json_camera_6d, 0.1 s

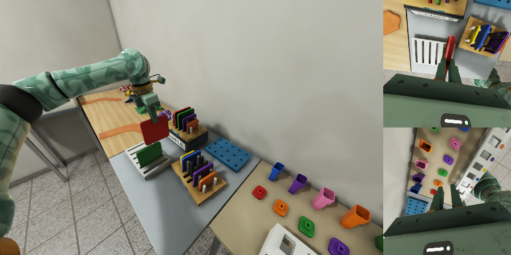R 411 130 245, 1 82 57, -16 56 -81, 18. L -155 -35 530, 10 77 63, 62 45 -64, 8. Base. Head 21 35. Camera 531, 0 -82 -57
{"right": {"position": [0.411, 0.130, 0.245], "rotation": [0.988, 0.084, -0.132, -0.157, 0.564, -0.811], "gripper": 0.018}, "left": {"position": [-0.155, -0.035, 0.530], "rotation": [0.776, -0.461, 0.431, 0.622, 0.446, -0.643], "gripper": 0.008}, "base": [0.000, 0.000, 0.000], "head": [0.373, 0.607]}

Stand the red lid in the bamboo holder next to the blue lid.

{"right": {"position": [0.411, 0.130, 0.245], "rotation": [0.988, 0.085, -0.132, -0.157, 0.565, -0.810], "gripper": 0.018}, "left": {"position": [-0.105, -0.022, 0.509], "rotation": [0.790, -0.454, 0.412, 0.602, 0.450, -0.659], "gripper": 0.000}, "base": [0.000, 0.000, 0.000], "head": [0.373, 0.607]}
